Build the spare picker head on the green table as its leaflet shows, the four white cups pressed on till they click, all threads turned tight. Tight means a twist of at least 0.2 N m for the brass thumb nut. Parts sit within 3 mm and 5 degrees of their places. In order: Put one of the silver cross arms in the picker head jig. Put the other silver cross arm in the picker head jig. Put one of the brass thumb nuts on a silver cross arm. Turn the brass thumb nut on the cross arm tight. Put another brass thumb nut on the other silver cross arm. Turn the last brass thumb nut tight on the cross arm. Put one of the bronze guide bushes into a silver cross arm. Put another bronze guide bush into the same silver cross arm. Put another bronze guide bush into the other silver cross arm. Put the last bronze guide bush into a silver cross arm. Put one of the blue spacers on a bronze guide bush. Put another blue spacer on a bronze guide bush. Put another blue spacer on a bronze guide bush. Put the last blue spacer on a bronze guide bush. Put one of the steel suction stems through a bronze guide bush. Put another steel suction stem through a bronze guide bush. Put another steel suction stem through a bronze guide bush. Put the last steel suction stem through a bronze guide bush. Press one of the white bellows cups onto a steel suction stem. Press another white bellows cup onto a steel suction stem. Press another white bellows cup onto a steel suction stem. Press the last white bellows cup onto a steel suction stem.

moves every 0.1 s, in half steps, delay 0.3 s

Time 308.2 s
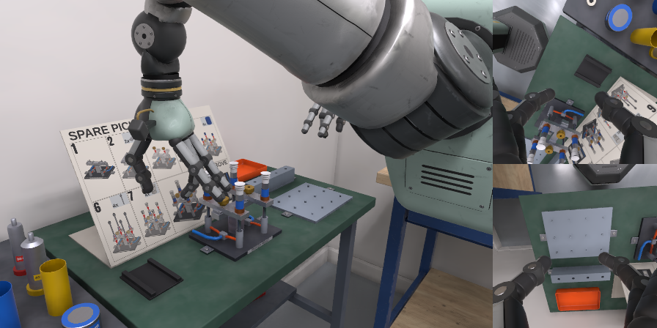C519 R561563492500600500435500424059t500461644i523603629m500537646r477603629e632475504 L472564390500600500403500525050t500535645i523401633m500467647r477404635e471473318

done
